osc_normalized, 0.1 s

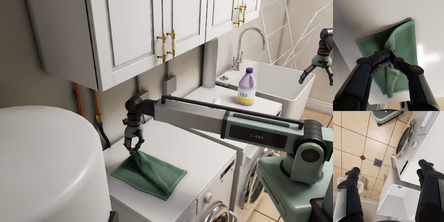R 573 -183 286, 0 0 -100, 37 93 0, 126, tips 0 -75 146, 12 74 147, -12 74 147. L 384 779 99, 5 7 -100, 49 -87 -3, 0, tips 0 9 146, 12 -3 146, -12 -5 147. Camera -710 767 931, 86 -11 -50, -13 -99 -1

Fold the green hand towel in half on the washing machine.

[0.000, 0.000, 0.000, 0.000, 0.000, 0.000, -1.00, 0.000, 0.000, 0.000, 0.000, 0.000, 0.000, 0.000, 0.000, 0.000, -0.035, 0.078, -0.042, 0.059, -0.042, 0.118, 1.00, 0.000, 0.000, 0.000, 0.000, 0.000, 0.000, 0.000, 0.000, 0.000]
